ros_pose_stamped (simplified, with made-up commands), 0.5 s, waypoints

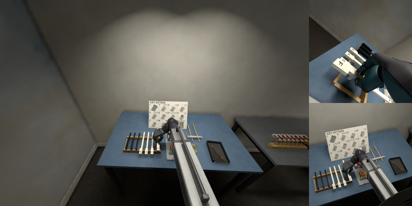R 596 161 111, 0 0 -100, 0 100 0, 8, tips 15 36 122, 23 59 122, 7 60 122, -8 29 71, -16 29 62. Base. Camera 43 174 872, 83 2 -56, 3 -100 0
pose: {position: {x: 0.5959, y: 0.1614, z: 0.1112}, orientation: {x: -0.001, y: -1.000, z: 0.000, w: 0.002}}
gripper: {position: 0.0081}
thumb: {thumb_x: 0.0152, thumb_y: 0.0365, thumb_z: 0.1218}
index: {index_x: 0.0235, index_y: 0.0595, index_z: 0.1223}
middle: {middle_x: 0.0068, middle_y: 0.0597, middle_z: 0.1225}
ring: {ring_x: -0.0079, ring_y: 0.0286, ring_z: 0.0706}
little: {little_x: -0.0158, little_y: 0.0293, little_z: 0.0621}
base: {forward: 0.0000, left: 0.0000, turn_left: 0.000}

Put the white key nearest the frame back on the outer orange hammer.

pose: {position: {x: 0.5960, y: 0.1577, z: 0.1276}, orientation: {x: -0.001, y: -1.000, z: 0.000, w: 0.003}}
gripper: {position: 0.0000}
thumb: {thumb_x: 0.0162, thumb_y: 0.0475, thumb_z: 0.1174}
index: {index_x: 0.0225, index_y: 0.0535, index_z: 0.1205}
middle: {middle_x: 0.0062, middle_y: 0.0532, middle_z: 0.1197}
ring: {ring_x: -0.0081, ring_y: 0.0285, ring_z: 0.0679}
little: {little_x: -0.0149, little_y: 0.0296, little_z: 0.0643}
base: {forward: 0.0000, left: 0.0001, turn_left: 0.000}
